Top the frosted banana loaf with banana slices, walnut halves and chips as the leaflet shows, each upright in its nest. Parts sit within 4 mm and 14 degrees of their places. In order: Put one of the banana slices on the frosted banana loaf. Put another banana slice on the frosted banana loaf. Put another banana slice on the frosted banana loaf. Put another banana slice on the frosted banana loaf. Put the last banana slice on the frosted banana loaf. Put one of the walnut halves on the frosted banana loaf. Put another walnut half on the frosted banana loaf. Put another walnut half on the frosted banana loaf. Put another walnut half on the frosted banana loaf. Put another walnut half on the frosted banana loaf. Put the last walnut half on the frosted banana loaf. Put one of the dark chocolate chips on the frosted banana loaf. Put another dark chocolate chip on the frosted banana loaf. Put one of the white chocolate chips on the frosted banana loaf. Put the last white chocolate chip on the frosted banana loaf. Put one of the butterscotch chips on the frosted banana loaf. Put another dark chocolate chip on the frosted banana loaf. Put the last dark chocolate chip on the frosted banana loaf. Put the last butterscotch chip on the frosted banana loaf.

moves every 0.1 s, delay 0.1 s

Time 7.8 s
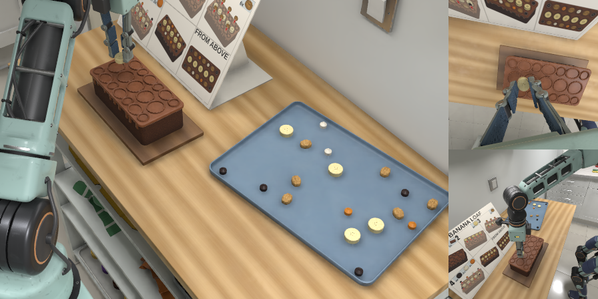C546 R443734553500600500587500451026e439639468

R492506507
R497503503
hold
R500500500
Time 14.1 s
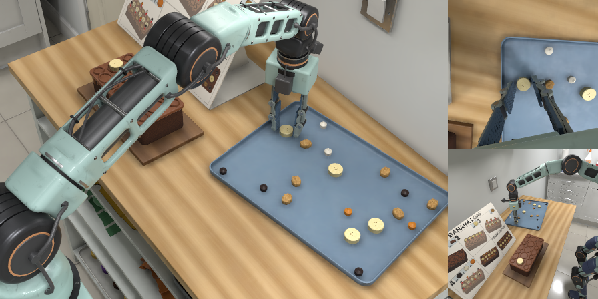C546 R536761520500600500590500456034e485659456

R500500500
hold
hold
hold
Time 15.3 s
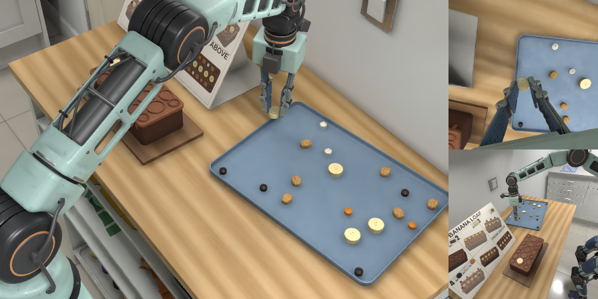C546 R526748523501600501592500460025e480649455

R453480513499494501500
R451480514500493501500
R451480513500493500500
R451481514500494500500
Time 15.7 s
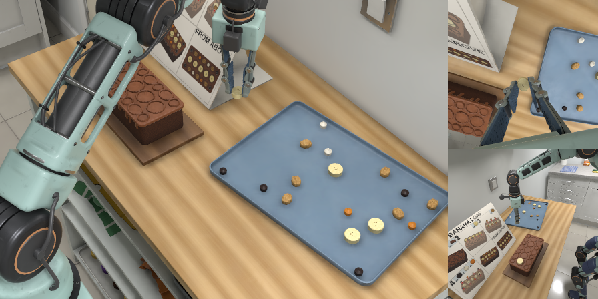C546 R506739529500600500595500469025e470639455

R452484514499494501500
R451487514499493501500
R448493514500493501500
R449498514500493500500
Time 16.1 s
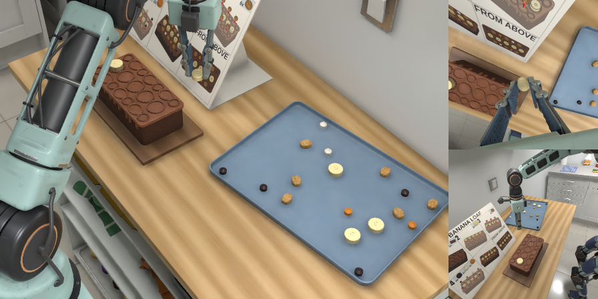C546 R484732535500600500598500479025e460633456

R448502515500493500500
R449504515500494501500
R450504514500495501500
R456504512500495500500
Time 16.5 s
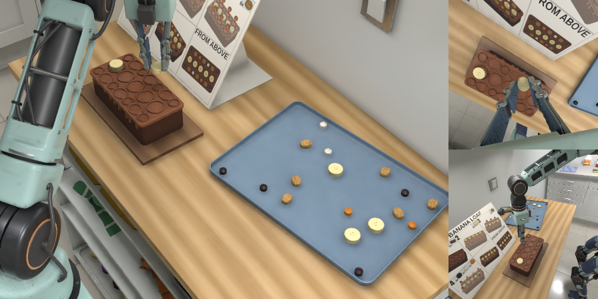C546 R462733542500600500599500488025e451632459

R464505510500496500500
R472506508500497501500
R483506505
R491506503501499500500
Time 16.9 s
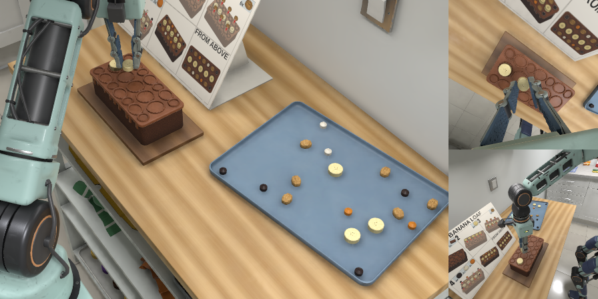C546 R447735546500600500600500494025e444634463

R496504501
hold
hold
R500503500
R500506500
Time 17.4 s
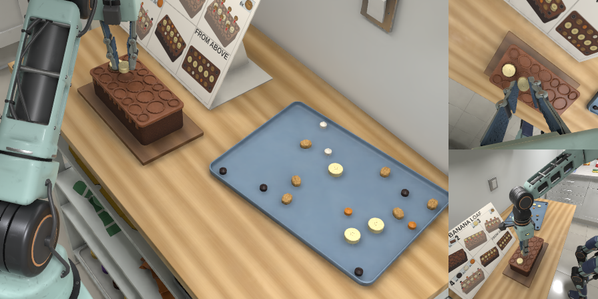C546 R446736546500600500600500494025e443635464

R500509500
R501510500
R500509500
R500507501
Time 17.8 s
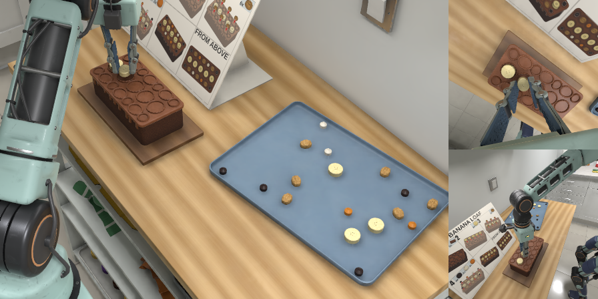C546 R446740547500600500600500494025e443636465

R500505501
R500503500
hold
R500501500499500500509
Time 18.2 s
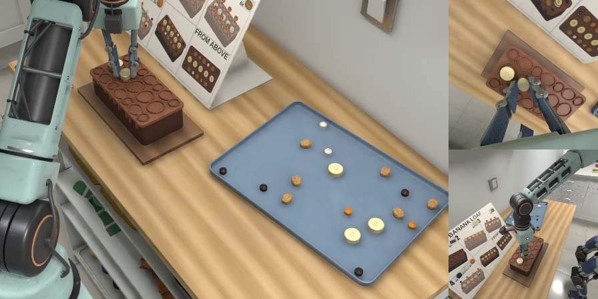C546 R446742547500600500600500494025e443637466

hold
R500501500500500500500
hold
hold
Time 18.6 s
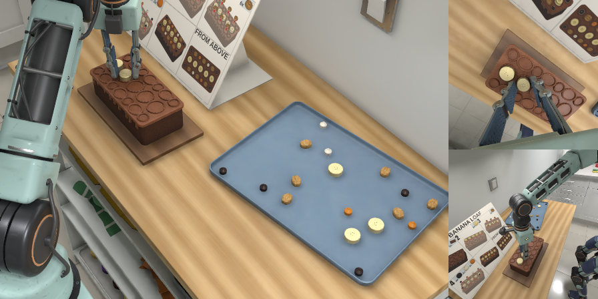C546 R446743547500600500600500494034e443638466

hold
R500495500
R501490499
R503482498
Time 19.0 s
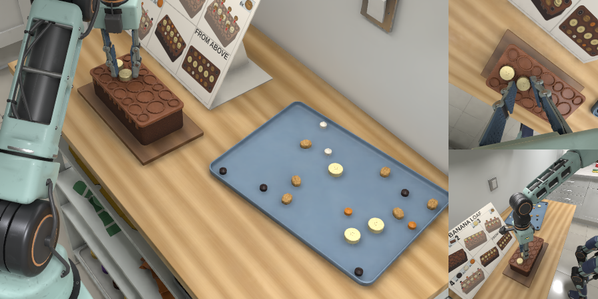C546 R446741547500600500600500494034e443637466

R508477496500500500507
R523480489
R539490482500501500500
R549495477
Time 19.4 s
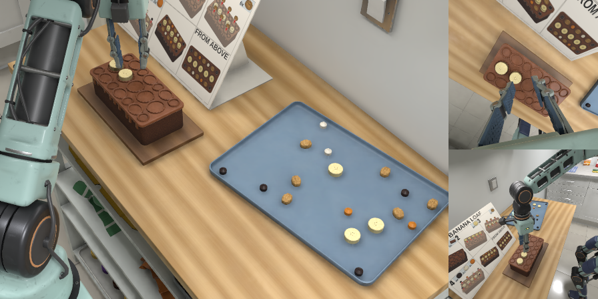C546 R453733543500600500600500494041e445633462

R551497476500501500500
R550498475499501500500e525494483
R551498476499501500500e524495484
R551499476500502500500
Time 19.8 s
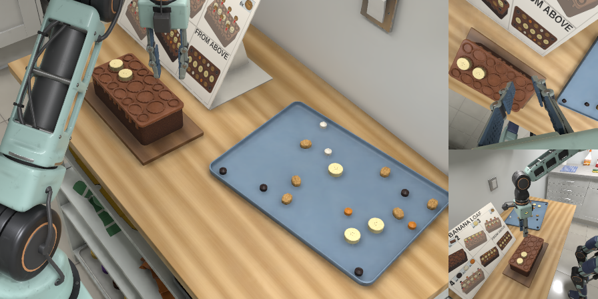C546 R475732532500600500600500492041e455628454

R551499475
R551501476
R551505476499501500500
R551509476499502500500
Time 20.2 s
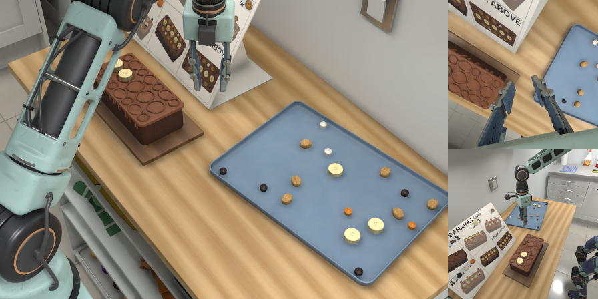C546 R497732522500600500600500491041e464627447

R549511477
R550513476500502499500
R549513477
R549514476500501500500
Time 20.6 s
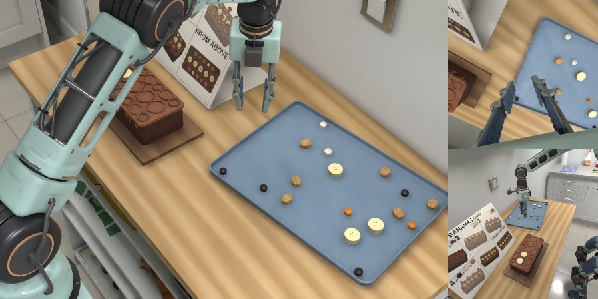C546 R518737511500600500599500488041e474631444

R550514476500501500500
R550515477
R549515477500502499500
R547515477
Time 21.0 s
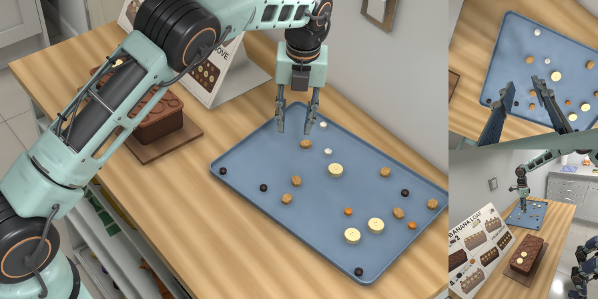C546 R540743501499600500599501487041e484638441

R543514479
R535514484
R526515488500501499500
R514513494
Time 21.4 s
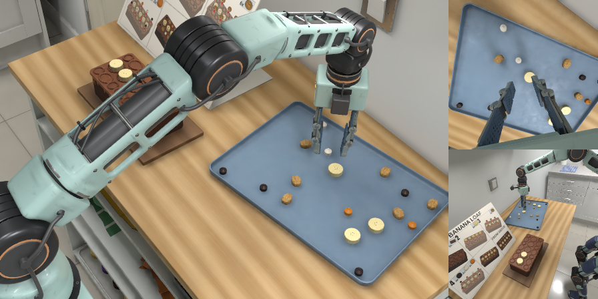C546 R557750492499600500599501485041e494649438

R506510497
R502505499
hold
hold
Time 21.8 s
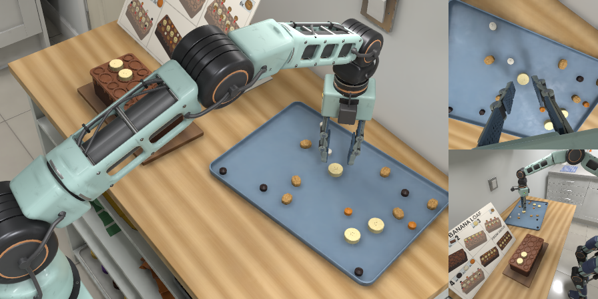C546 R560753491500600500599500485041e496653438

hold
R500504501
R500508501
R500511500
R500512500
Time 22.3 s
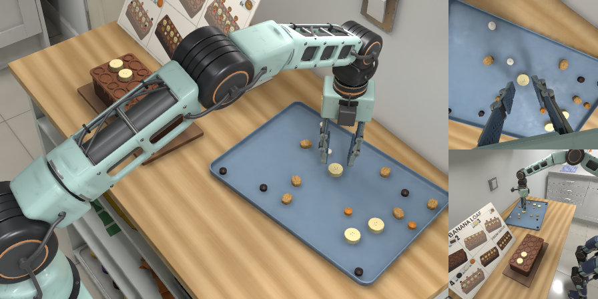C546 R560755491500600500599500485041e496653438

R500512500
R500511500
R500507500
R500504500
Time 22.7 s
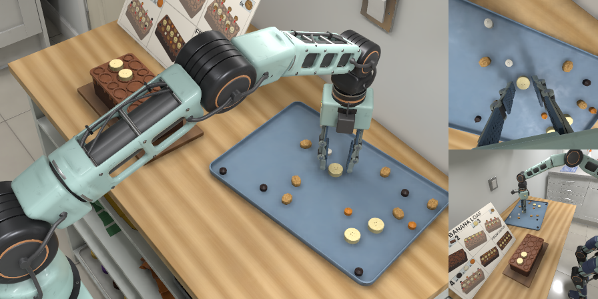C546 R560760491500600500599500485041e497656439

R500502500
R500502500
hold
R500500500500500500483
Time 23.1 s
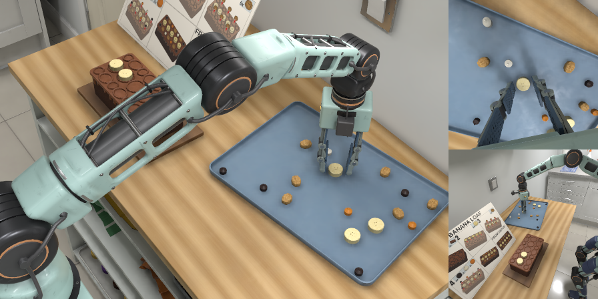C546 R560761491500600500599500485041e497656439

hold
R500500500
hold
hold
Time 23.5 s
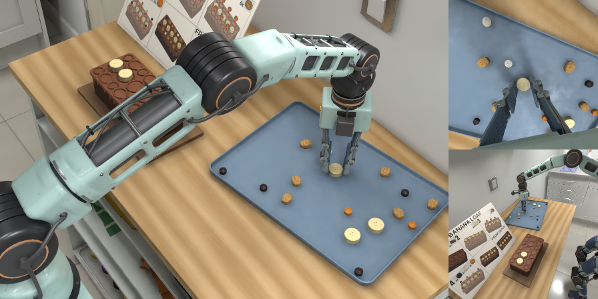C546 R560761491500600500599500485028e497657439

hold
hold
R500497500
R500491500
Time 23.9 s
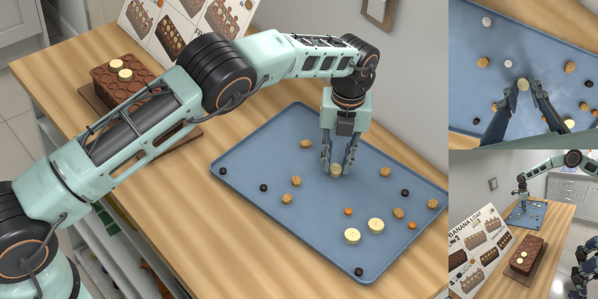C546 R560761491500600500599500485026e497657439

R499482501
R496476502
R483475507
R470478512500499501500
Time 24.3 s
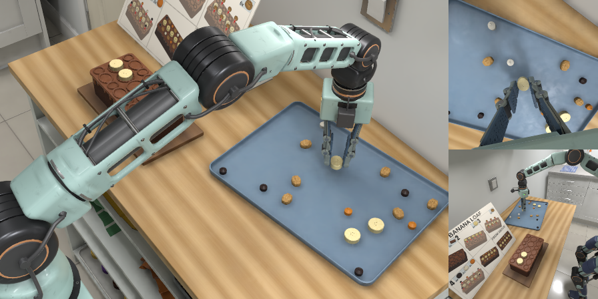C546 R559755491500600500599500484025e496653438

R459480517
R455483519500499500500
R453484521500498500500
R453484520
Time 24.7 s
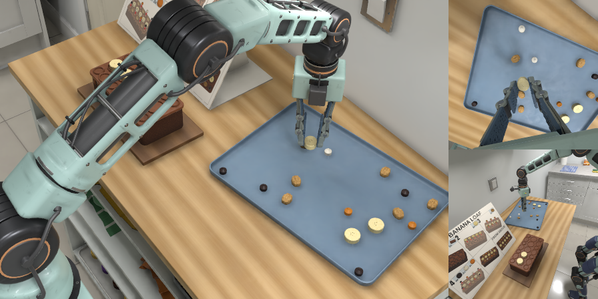C546 R543746498500600501599500486025e487640439

R453485520499499501500
R453486520499498501500
R452486520500498501500
R452486520500498501500
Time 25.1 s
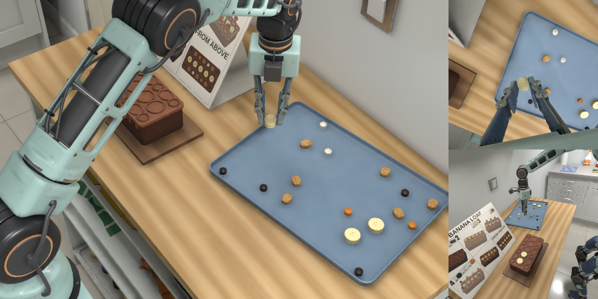C546 R522739507500600500599500488025e476632442

R452487520
R452489520500498500500
R453491520500498500500
R451493521500498501500
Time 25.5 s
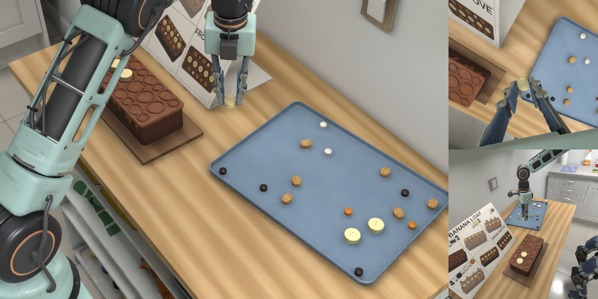C546 R502734516500600500600500491025e466626444

R451498521
R452501521500499500500
R450502522500498500500
R451503521
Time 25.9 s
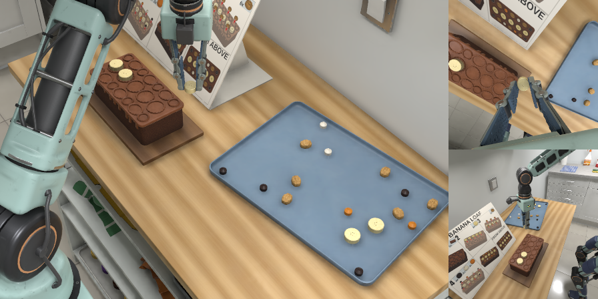C546 R480732525500600500600500493025e458625449

R454503520500499501500
R459504517501498501500
R465505514
R473505511
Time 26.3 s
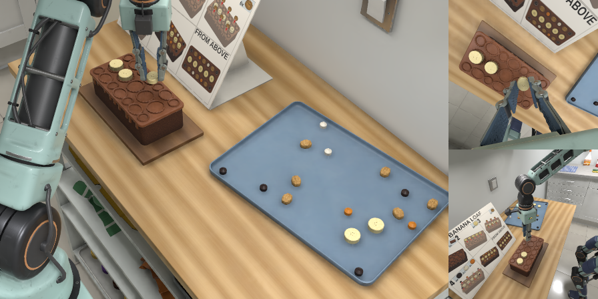C546 R461734534500600500600500496025e450627455

R484505508500500500500
R491506504
hold
hold
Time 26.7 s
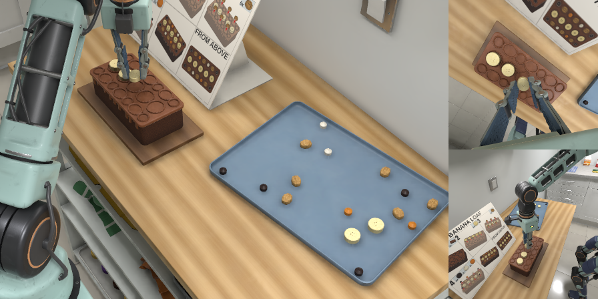C546 R452736538500600500600500496025e447629458

hold
hold
R500503501
R500507501
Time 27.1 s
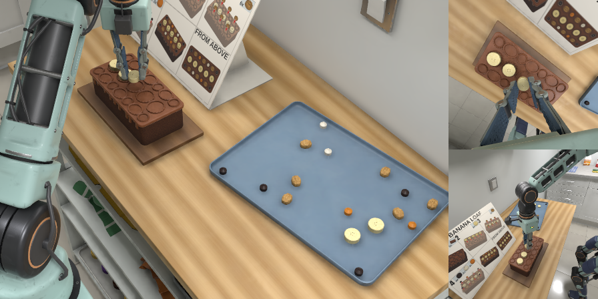C546 R452736538500600500600500496025e447629458

R500509500
R500510500
R500509500
R500508500
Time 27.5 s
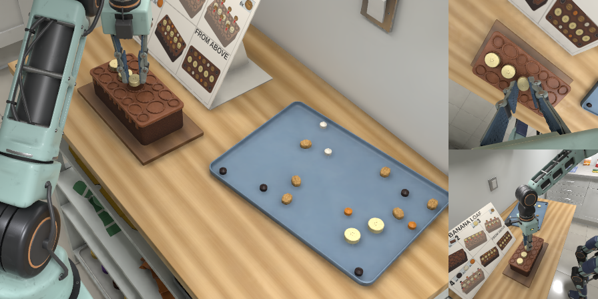C546 R452740538500600500600500496025e447630459

R500505500
R500503500
hold
R500501500500500500509
